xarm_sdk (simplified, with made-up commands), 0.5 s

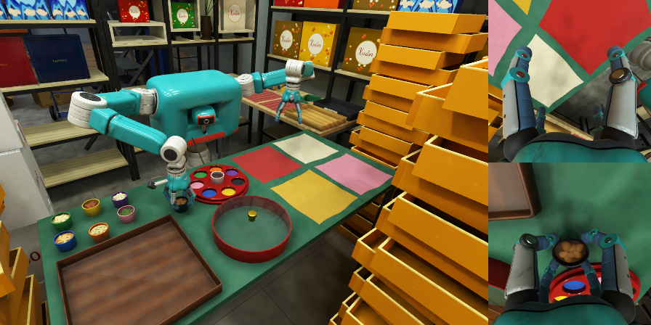R 473 -304 35, -1 0 -100, -68 73 1, 49, tips 0 -29 123, 31 0 123, 0 33 123, -31 0 123. L 382 290 209, 0 0 -100, 0 -100 0, 126, tips 0 73 123, 73 0 123, 0 -73 123, -73 0 123. Base. Camera 1176 -560 648, -68 52 -52, 59 81 4
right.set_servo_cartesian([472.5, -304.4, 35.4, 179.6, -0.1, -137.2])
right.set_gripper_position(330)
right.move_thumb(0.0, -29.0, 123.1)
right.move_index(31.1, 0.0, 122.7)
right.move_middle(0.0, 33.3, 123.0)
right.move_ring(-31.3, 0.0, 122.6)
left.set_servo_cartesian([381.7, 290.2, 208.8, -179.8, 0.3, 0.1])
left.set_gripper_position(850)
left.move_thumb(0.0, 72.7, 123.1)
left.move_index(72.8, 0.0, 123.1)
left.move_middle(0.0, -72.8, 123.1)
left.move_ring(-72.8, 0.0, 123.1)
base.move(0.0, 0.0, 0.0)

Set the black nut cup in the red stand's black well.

right.set_servo_cartesian([472.6, -303.6, 66.1, 179.6, -0.1, -137.1])
right.set_gripper_position(232)
right.move_thumb(0.0, -19.7, 119.7)
right.move_index(17.8, 0.0, 119.0)
right.move_middle(0.0, 18.1, 119.1)
right.move_ring(-18.1, 0.0, 119.0)
left.set_servo_cartesian([381.4, 290.3, 209.4, -179.8, 0.2, 0.1])
base.move(0.3, 0.0, 0.0)
